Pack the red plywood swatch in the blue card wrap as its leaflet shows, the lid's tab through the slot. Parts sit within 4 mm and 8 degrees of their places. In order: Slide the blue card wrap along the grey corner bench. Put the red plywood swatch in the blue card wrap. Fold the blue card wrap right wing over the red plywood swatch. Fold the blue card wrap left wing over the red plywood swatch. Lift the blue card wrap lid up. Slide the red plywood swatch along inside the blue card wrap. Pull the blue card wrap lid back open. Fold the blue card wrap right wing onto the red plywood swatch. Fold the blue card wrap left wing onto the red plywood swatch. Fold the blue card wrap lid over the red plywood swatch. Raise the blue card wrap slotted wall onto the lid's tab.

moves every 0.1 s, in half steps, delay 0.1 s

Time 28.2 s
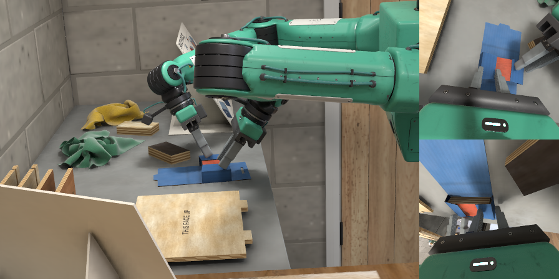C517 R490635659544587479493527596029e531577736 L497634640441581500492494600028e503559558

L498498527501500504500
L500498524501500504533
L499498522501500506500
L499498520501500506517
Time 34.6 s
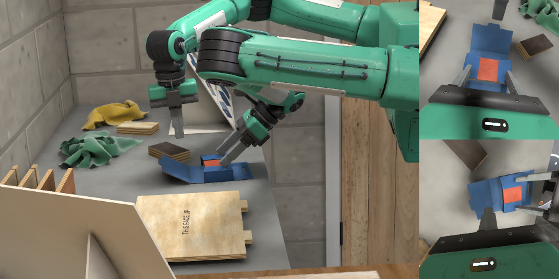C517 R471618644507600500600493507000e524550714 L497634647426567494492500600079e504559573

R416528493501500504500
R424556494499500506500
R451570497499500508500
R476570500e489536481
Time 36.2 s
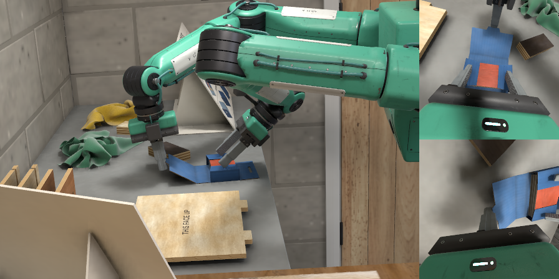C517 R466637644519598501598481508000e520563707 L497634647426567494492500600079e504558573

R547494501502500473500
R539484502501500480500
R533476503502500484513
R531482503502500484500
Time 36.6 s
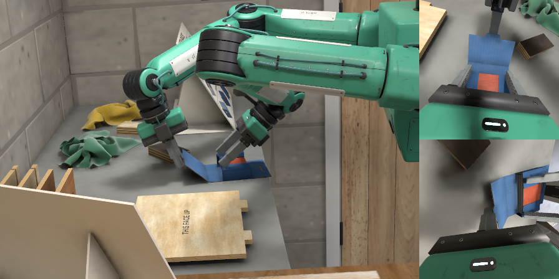C517 R475634644536593503593464507000e520564707 L497634647426567494492500600079e504558573

R529488502502500484524
R529498502502500486500
R531504501502500486500
R533510501502500484500
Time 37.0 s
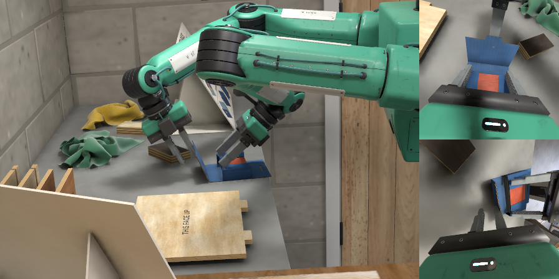C517 R480632645546589504589454507024e519565707 L497634647426567494492500600079e504558573

R531508501500500486500
R529504502501500492500
R524502500 L502508498
R516500500 L506500497
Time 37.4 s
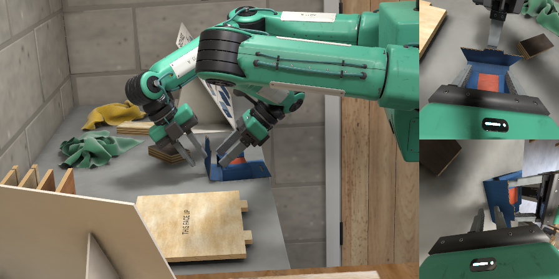C517 R486634645553585505585447507024e520566709 L497634647426567494492500600079e504558573

R510498498e500498500 L514492498
R506500499e500498498 L533488501
R506502501e500502500 L551488504
R506506501e500506500 L561494505
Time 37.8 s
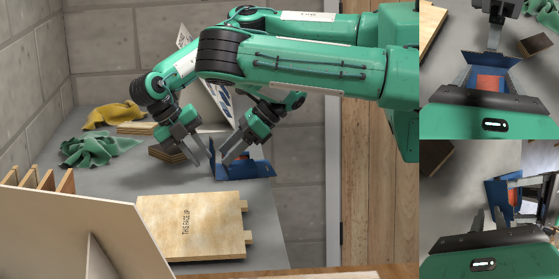C517 R488634645553585505585447507024e520566710 L501632647427568494492501600079e504558575

R506510499e500506498 L559498505500500498484
R504514499 L545500503502498484500
R502514500 L533500501503498469476
L524500500504500463500e492516461
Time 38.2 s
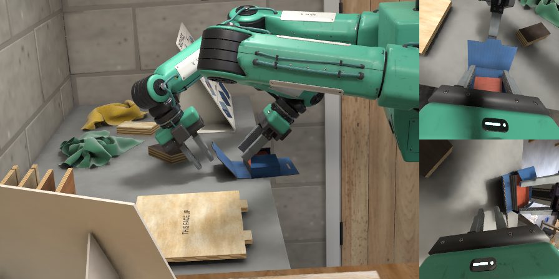C517 R488636646553585505585447507024e520567710 L512632649432573494492501600053e504560576

R502502498 L524500500504500461484e492516459
L525502502502500461500e492520461
L525504502502500461485e492526463
L523508503504500461500
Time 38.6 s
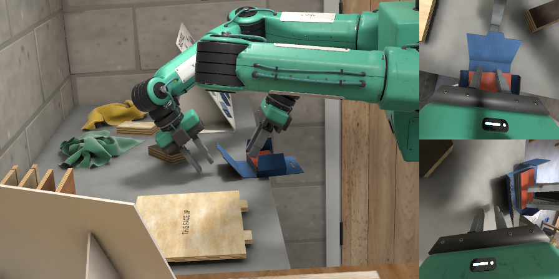C517 R488637645553585505585447506024e520567710 L517633649455589496492501600021e503564569

L518512501504498461484
L514518500504498461500
L508520499504500461500
L504522499504500461500
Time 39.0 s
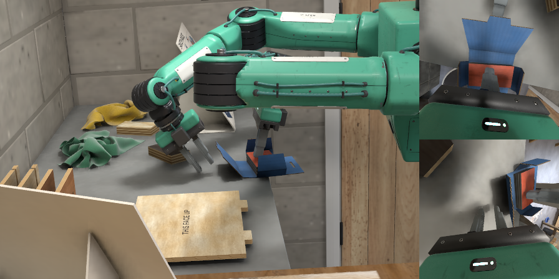C517 R488637645553585505585447506024e520567710 L520635649482598498492500600000e502572561

L504526499502500461500
L504534499502500463500
L504542499503498465500
L504548499500498476500
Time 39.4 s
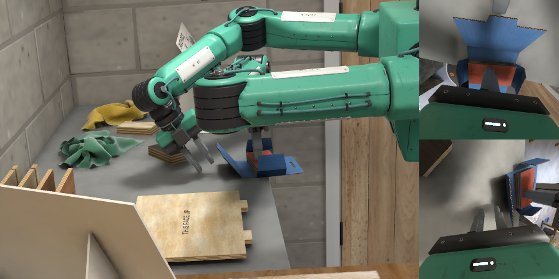C517 R489637645553585505585447506024e520567709 L520636649509600501492499600000e502579556

L504554497
L504556497
hold
R498502502 L498502502500500500510
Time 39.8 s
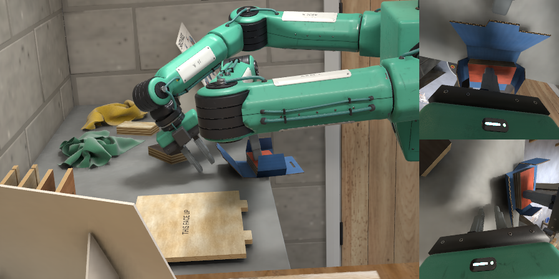C517 R489637645552585505585447506024e520567709 L520636649516599502492499600000e502581556

L498502502500500500505
hold
hold
hold
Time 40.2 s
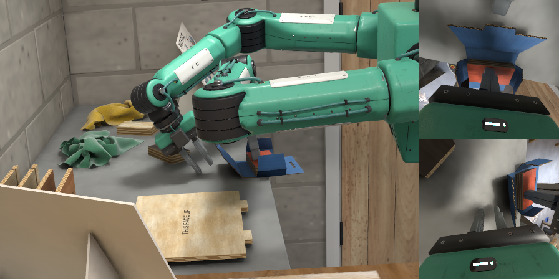C517 R488638646553585505585447506024e520567710 L519636650516599502491499600000e502581556

R498480498500498498503 L504504497499500508500
R493464497500498498504 L504506497498500514500
R491450497500496498500 L504508497497500519500
R496446499501496496500 L504508497497500519500
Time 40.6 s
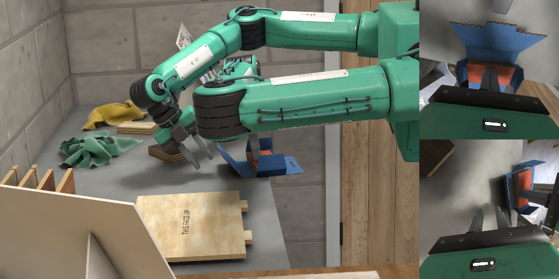C517 R487632645553584505584446508028e520565709 L519636650510600502491499600000e502579557

R512448500
R531456501499496496500
R543478505499496496500 L504506497498500500500
R547500505499496496500
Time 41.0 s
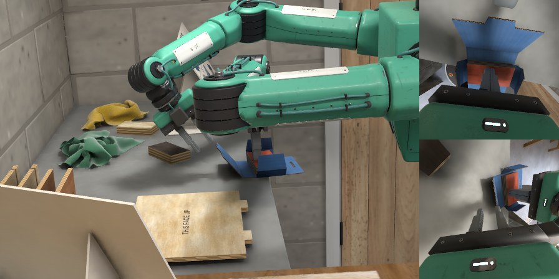C517 R491623645556583507582444510028e521560711 L519636650503600501491499600000e502577558

R543520505e505506519
R535532505e502508512
R527532502e502514510
R520524501
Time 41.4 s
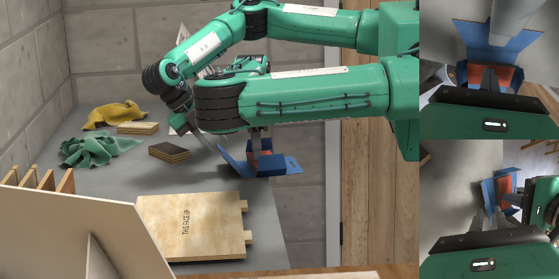C517 R498627647557582507581443511028e522561715 L519636650502600501491500600000e502577558

R512512500
hold
hold
R502498500500500500472
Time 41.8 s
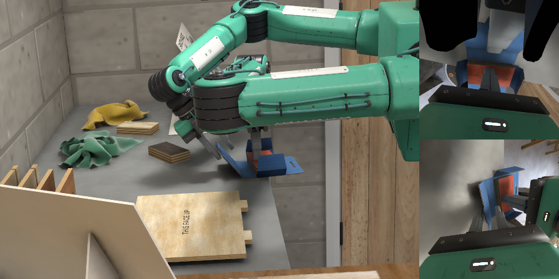C517 R501630647557582507581443511028e522563716 L519636650502600501491500600000e502577558

hold
hold
hold
hold
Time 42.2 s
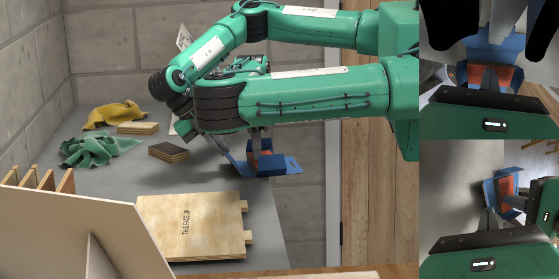C517 R501630647556582507582443511001e522562716 L519636650503600501491500600000e502577558

hold
R498500498
R494500499
R492500499
R490498500 L504504497
L504496497
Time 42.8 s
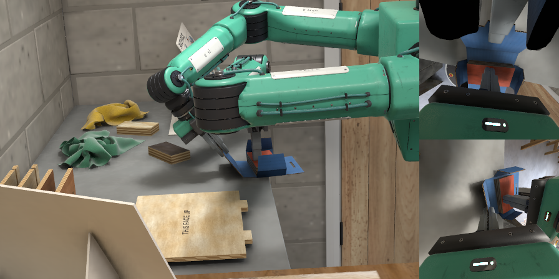C517 R500630647557582507581442511001e522563715 L519636650502600501491500600000e502577558

R494496499 L502490498
R490498500500502502500 L492488499498500512500
R479498497 L481490497498500525500
R467498497500502500500 L471494494498500529500
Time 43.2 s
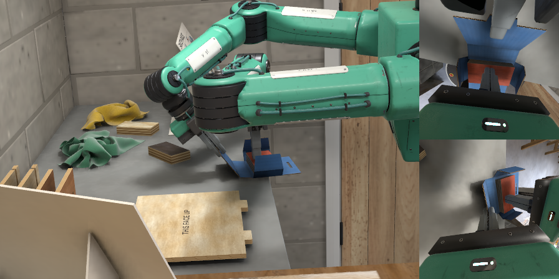C517 R497630647557582507581443510001e522563714 L518635649497600499491500600000e502574559

R454500493500502500500 L458494490498500529500e500472500
R442500493 L450494490496500529500e500472502
R438500493500502502500 L446494488497500531500e502470502
R438502493e485520442 L444496490499500531500
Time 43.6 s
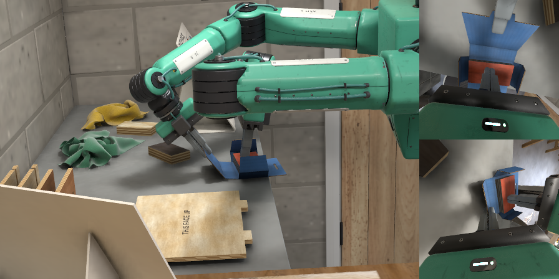C517 R487630645557582506581443509001e519566706 L509634648477597497491501600000e502568559

R438496493500502500500 L444492490499500531500
R446496492500502500500 L450492490498500529500
R457502495502504502500 L460498492496500529500
R465500497 L469496495497500531500
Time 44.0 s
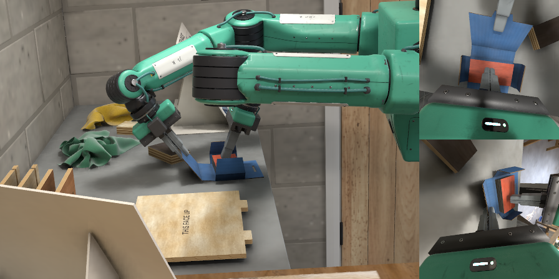C517 R474630644557582505581442508001e517568694 L497633646457590496491500600000e502564559

R477500497500502500500 L481498497498500529500
R490500498 L491504497499500518500
L498512498
L502512500
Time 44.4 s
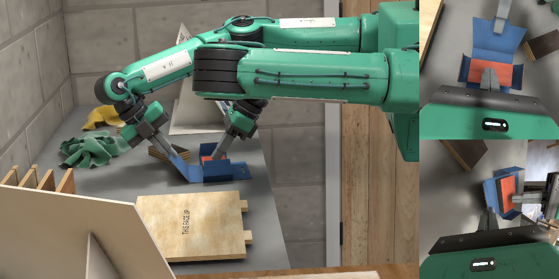C517 R469630643558582504581442507001e516570690 L494634645443582495491500600000e502564562

L502508500
L502506500
hold
hold
R502498502500500500517 L502508500
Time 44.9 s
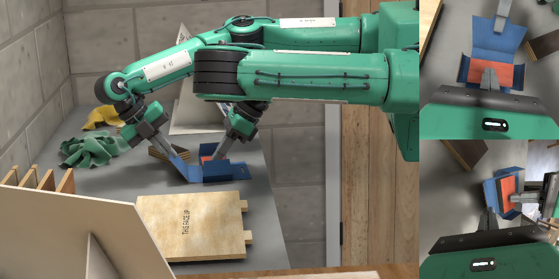C517 R469630643557582504582443507001e516570690 L493635645442581495491500600000e502564562

R500496500500500502500 L502512500
R490484500501500508500
R479472497500498516500
R471460496498498525500
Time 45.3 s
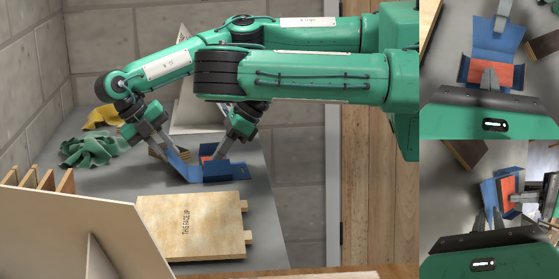C517 R469629643555583504583444507018e516569690 L493635645442581495491500600000e502564562

R472456500496498529500
R481460511493486517500
R495468523488472504497
R507482531487466496500
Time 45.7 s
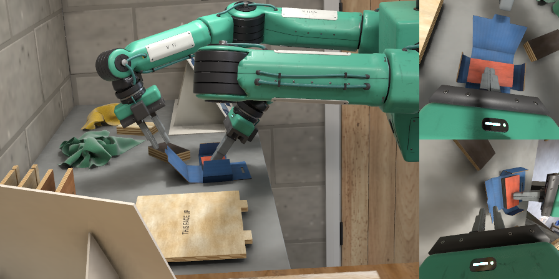C517 R463620644541591504590459515018e518561695 L493635645442581495491500600000e502564562

R512492539487466496500
R516500540487466496500
R517504542487466496496
R519504542487464496500
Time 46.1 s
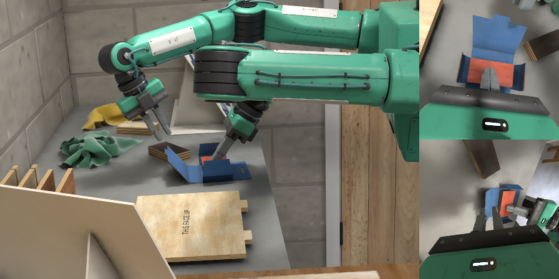C517 R465619651542591506583459537015e518560700 L493635645442581495491500600000e502564562

R518504540487464494500
R516504540489464494500
R516506540489466496497e509500529
R518504540487466496500
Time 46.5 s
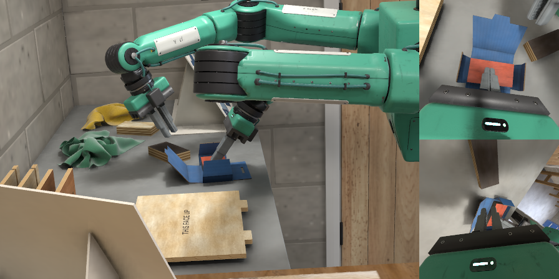C517 R469620661543590510566461564007e521561710 L493635645442581495491500600000e502564562

R520504539487466496500
R525508533489464496500
R530514526489464496500
R535518515487466494500
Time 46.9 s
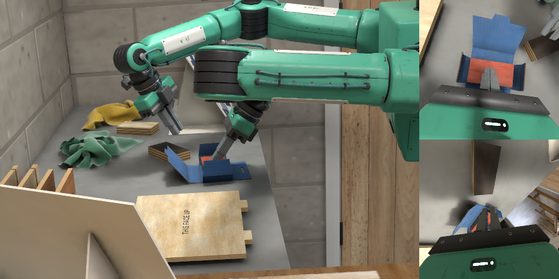C517 R473622668543589513547466582007e523561718 L493635645442581494491500600000e502564562

R537520504487466494493
R538520496487466496500
R538520494489466496500
R538520494489464496500
